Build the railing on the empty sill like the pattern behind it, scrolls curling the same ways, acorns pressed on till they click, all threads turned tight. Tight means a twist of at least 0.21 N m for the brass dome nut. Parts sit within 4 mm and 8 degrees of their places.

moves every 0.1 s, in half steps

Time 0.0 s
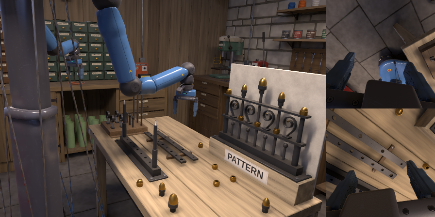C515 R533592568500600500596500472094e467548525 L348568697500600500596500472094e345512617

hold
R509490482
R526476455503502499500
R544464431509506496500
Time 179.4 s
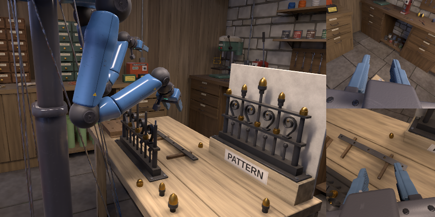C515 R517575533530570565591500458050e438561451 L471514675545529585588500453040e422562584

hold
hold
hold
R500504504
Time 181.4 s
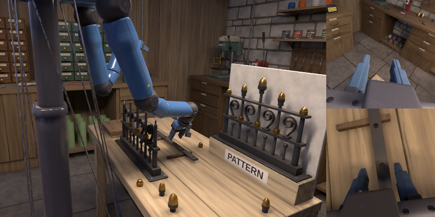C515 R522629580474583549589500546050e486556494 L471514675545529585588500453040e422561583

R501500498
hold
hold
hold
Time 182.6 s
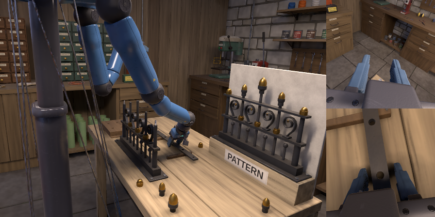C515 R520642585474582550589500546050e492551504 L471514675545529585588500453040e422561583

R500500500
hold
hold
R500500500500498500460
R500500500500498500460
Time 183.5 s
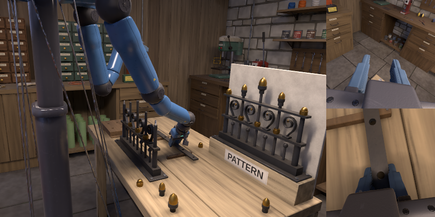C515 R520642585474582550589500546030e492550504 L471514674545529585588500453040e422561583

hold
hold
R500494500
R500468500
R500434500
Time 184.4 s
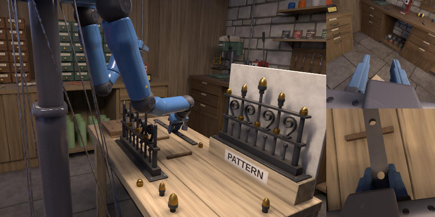C515 R517619583474583550589500545030e482558492 L471514675545529585588500453040e422561583

R455386478504502502500
R456384476
R454386471502500501500
R454386468
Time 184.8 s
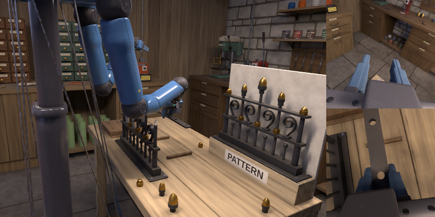C515 R508598578475583550590500544030e474562485 L471514675545529585588500453040e422561583

R447392463
R441398457
R432410450502498501500
R424422443502496501500
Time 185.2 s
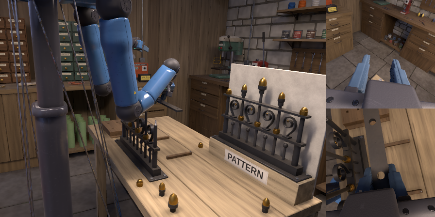C515 R495574567475583550590500544030e469563480 L471514675545529585588500453040e422561583

R417438435
R413454430502496501500
R420474437
R436492450
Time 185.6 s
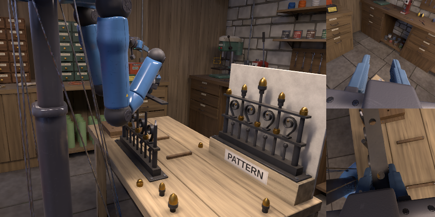C515 R478565553475583550589500545030e461565468 L471514675545529585588500453040e422561583

R460510469
R483526486
R497522496500498500500
R500508500
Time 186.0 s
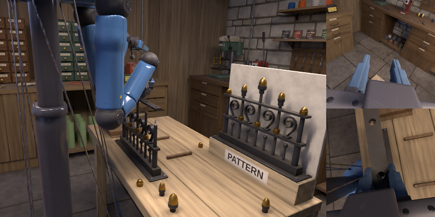C515 R472570548474583550589500546030e457564459 L471514674545529585588500453040e422561583

hold
hold
R499494497
hold
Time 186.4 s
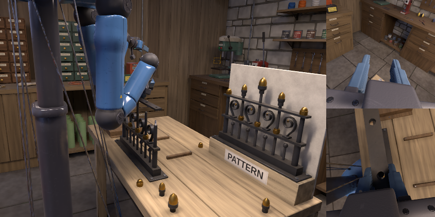C515 R472570549474583550589500546030e457564459 L471514675545529585588500453040e422561583

hold
R499494497
hold
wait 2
R500498500502500501500
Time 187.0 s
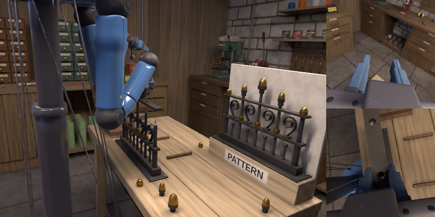C515 R472570548474583550589500546030e457564459 L471514675545529585588500453040e422561583

R499502502
R497504501
R498506499
R501506498
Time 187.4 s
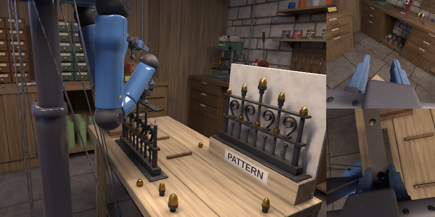C515 R472571549474582550589500546030e456564458 L471514675545529585588500453040e422561583

R501506498
R499506497
R499506497
R500506500
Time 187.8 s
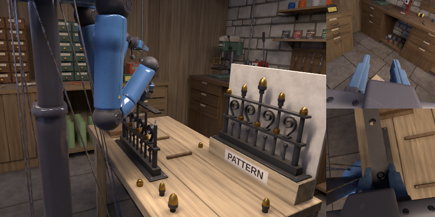C515 R472574549474582550589500546030e455564457 L471514675545529585588500453040e422561583

R500508500
R499508497
R499506497
R501506498
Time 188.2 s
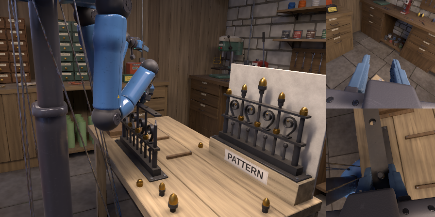C515 R472576549474582550589500546030e455564456 L471514675545529585588500453040e422561583

R500506500
R498506499
R499506497
R501506498
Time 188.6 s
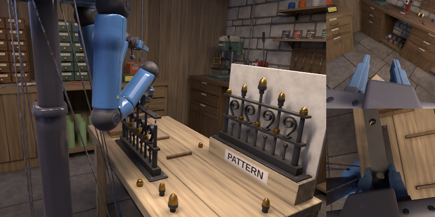C515 R472579549474582550589500546030e454564454 L471514675545529585588500453040e422561583

R501506498
R499506497
R498506499
R498508499
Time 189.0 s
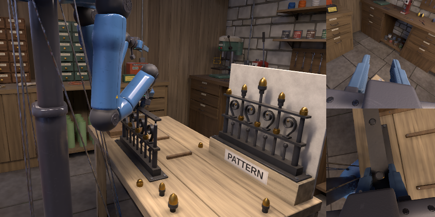C515 R472581549474582550589500546030e454563453 L471514675545529585588500453040e422561583

R501508498
R501506498
R501506498
R499506497
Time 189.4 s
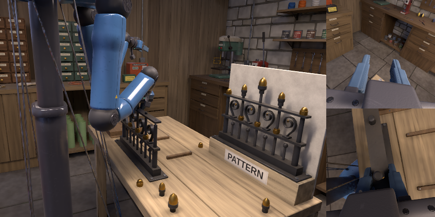C515 R472584549474582550589500546030e453563453 L471514675545529585588500453040e422561583

R499506497
R499506497
R501506498
R501508498
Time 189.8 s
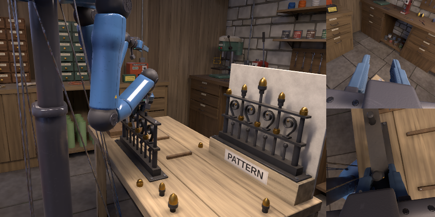C515 R472586549474582550589500546030e453563452 L471514675545529585588500453040e422561583

R499506497
hold
hold
R501496498
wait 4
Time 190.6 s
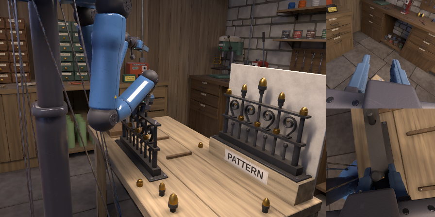C515 R472587549474582550589500546030e453563452 L471514675545529585588500453040e422561583

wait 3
R500500500500500500524
hold
R498502499
hold
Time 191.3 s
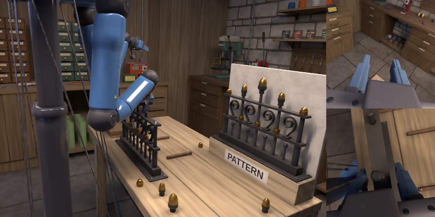C515 R472587549474582550589500546054e453563452 L471514674545529585588500453040e422561583

hold
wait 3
R501498498
R501476498
R505452496
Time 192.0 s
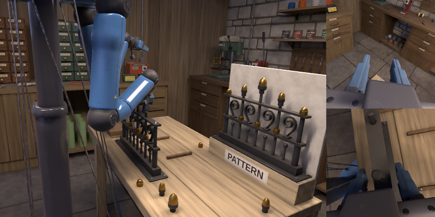C515 R472587549473582550589500546054e453563452 L471514675545529585588500453040e422561583

R521444477
R542446456502500501500
R563452438504510502500
R580464427504524502500
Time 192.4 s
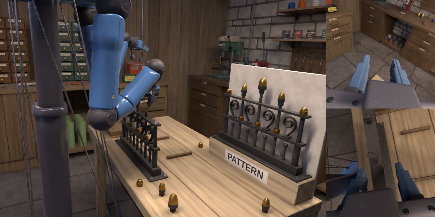C515 R481574540475581552590500544054e451563455 L471514675545529585588500453040e422561583

R591478424503534504500
R596492427503540504500
R600506431504544502500
R604520433504548500500
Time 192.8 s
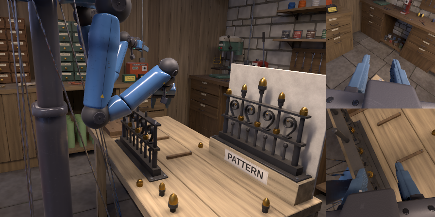C515 R499571526486579559598501520054e445563459 L471514674545529585588500453040e422561583

R607532437503552499500
R606540439502556501500
R606544439502558501500
R607548437501562498500
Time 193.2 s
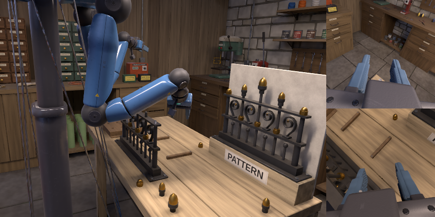C515 R522578513510578562598503481054e444563464 L471514675545529585588500453040e422561583

R605552436499564497500
R601554434498566499500
R598554428497566501500
R594554423497566501500
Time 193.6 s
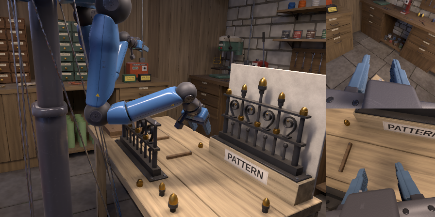C515 R547590497540578549575503434054e446564466 L471514675545529585588500453040e422561583

R592552418496566500500
R588552413495564502500
R582550410495562504500
R577548407495560504500
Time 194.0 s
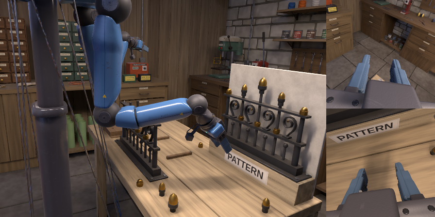C515 R567602479555580523537502407054e455564467 L471514675545529585588500453040e422561583

R573546403496554503500
R568548403498548504500
R566548404498538504500
R562550406498526504500
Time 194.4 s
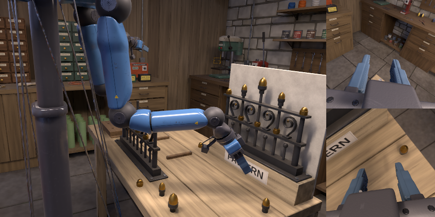C515 R580611462558582504505501400054e469564466 L471514675545529585588500453040e422561583

R553550417498514504500
R541550436497506501500
R523548462
R508542486
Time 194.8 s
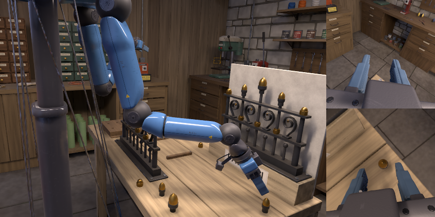C515 R592623445556583498496500400054e481562462 L471514674545529585588500453040e422561583

R499526497 L497500501
hold
R500500500
hold
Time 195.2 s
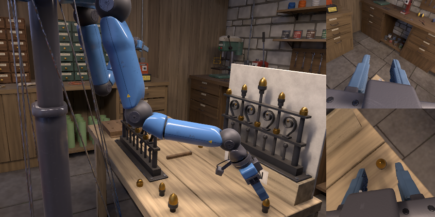C515 R592626445557582497496500400054e482562462 L471514675545529585588500453040e422561583

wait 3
R500500500
hold
hold
R509522500
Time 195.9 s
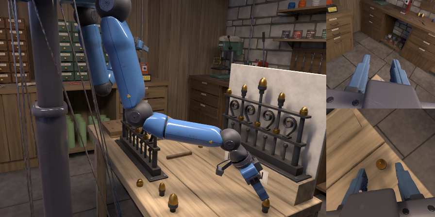C515 R592626445557582497496500400054e482562462 L471514675545529585588500453040e422561583

R518542501
R522550501
R522548498
R517540498
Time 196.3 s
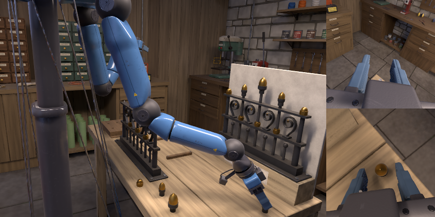C515 R596636445557582497496500400054e490560461 L471514675545529585588500453040e422561583

R510528499
R504514500
hold
hold
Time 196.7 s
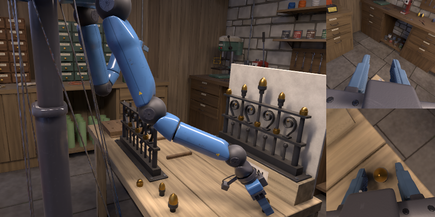C515 R598640445557582497496500400054e493558460 L471514675545529585588500453040e422561583

hold
R500500500500500500460
R500500500500500500460
R500500500500500500460
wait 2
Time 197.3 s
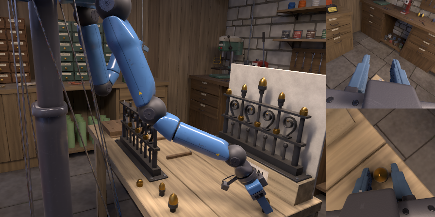C515 R598641445557582497496500400031e493558460 L471514675545529585588500453040e422561583

R500498500500500500462
hold
hold
R500494500
R499472502
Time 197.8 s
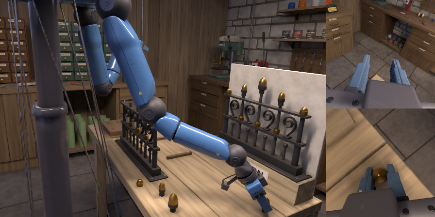C515 R598640445556582497496500400025e493558460 L471514674545529585588500453040e422561583

R497450505500496500500
R491452516500492500500
R484468530500488500500
R476478549500484500500
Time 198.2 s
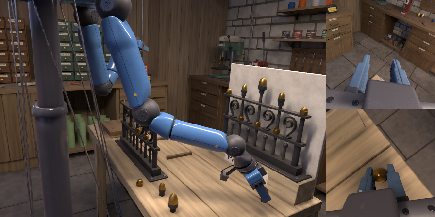C515 R596631448556583500501499400025e487560462 L471514674545529585588500453040e422561583

R471480562500480500500
R473478558500484500500
R479478543503490499500
R488486523
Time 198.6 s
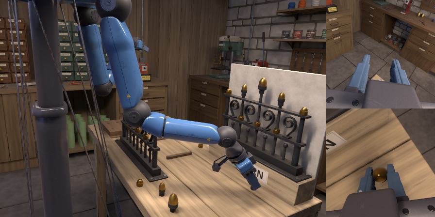C515 R591627459556583506512499401025e479563464 L471514675545529585588500453040e422561583

hold
hold
R501500498
B499500500
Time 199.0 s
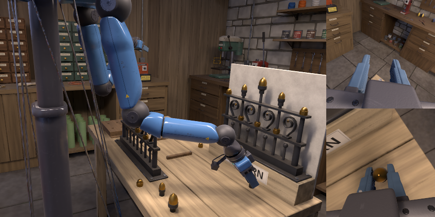C515 R590626461556582508513500401025e479563465 L471514674545529585588500453040e422561583

B493501500
B482502500
B469503500
B457504500
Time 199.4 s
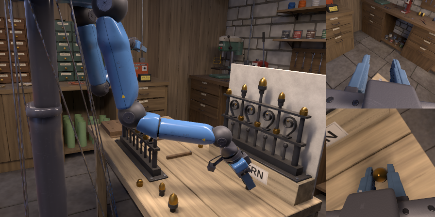C515 R584627459555583507513500401025e472563462 L466515673545529585588500453040e416561581

B447505500
B441506500
B438506500
B439506499
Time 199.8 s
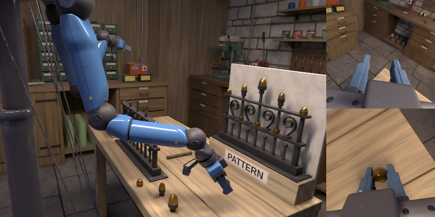C515 R559626448556582508513500401025e449563453 L441514662545529585588500453040e392561571

B441506499
B447505500
B455504500
B464503500
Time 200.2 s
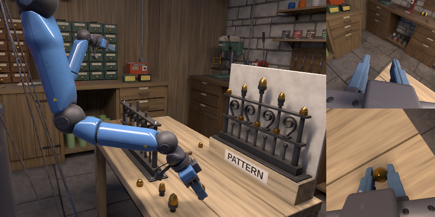C515 R537626439556582508513500401025e426563443 L418514653545529585588500453040e370561562

B475503500
B488501500
hold
hold
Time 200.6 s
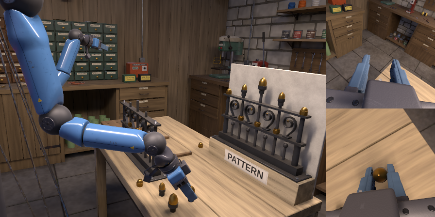C515 R530626436556582508513500401025e420563441 L412514650545529585588500453040e363561560

R506504501499500502500
hold
hold
R479474523 B500500500
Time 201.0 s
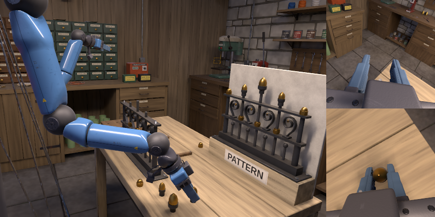C515 R532627437556583507513500401025e421563441 L414514651545529585588500453040e364561560

R467454548
R460440565500496500500
R457430572501492498500
R453422575501486498500
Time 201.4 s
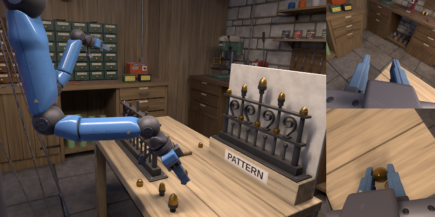C515 R524616447556583508515500401025e410564443 L413514651545529585588500453040e364561560

R454418573501480498500
R458416573501476498500
R461418577501474498500
R465422581501472498500
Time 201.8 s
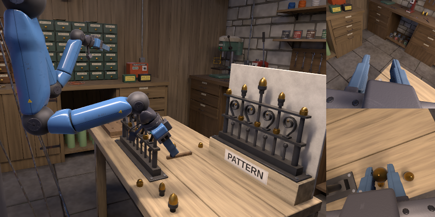C515 R513596465555582518531500405025e404565443 L413514651545529585588500453040e364561560

R465426586502470501500
R462432591502470501500
R460438595500470500500
R459442598500472500500
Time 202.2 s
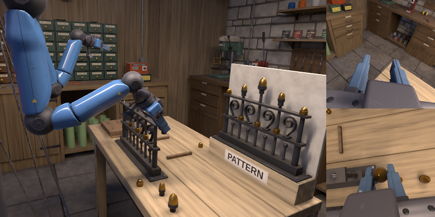C515 R506583482551582528549500413025e405565444 L413514651545529585588500453040e364561560

R458448600501474503500
R457452602501476503500
R457456602499480502500
R457460602500486500500
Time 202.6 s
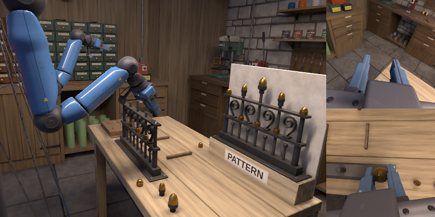C515 R495571506543582537565500424025e411564449 L413514651545529585588500453040e364561560

R458466600
R463476587501496503500
R471490566
R483512536
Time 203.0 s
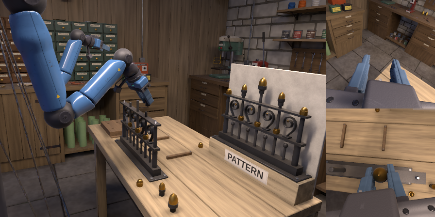C515 R486566525541583538567500426025e415563456 L413514651545529585588500453040e364561560

R494526511
R500520500
hold
hold
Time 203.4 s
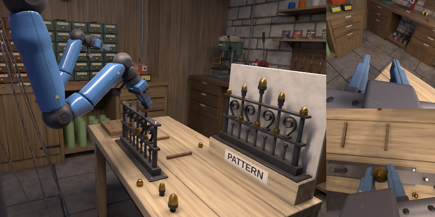C515 R486570526541583538568501426025e414563455 L413514651545529585588500453040e364561560

hold
hold
hold
R498500499
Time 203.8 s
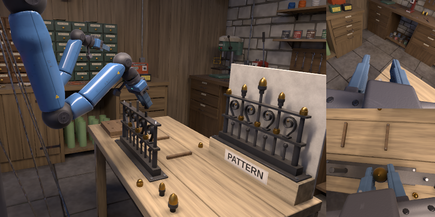C515 R486570526541583538568501426025e414563455 L413514651545529585588500453040e364561560

R496506498
R496510500
R497510501
R497508501
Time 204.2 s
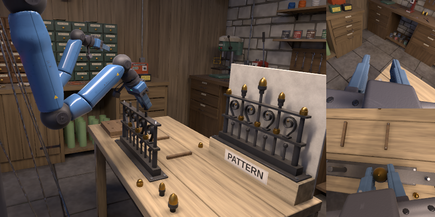C515 R485572526541583538568501426025e413563454 L413514651545529585588500453040e364561560

R497510501
R498510499
R499510497
R499510497
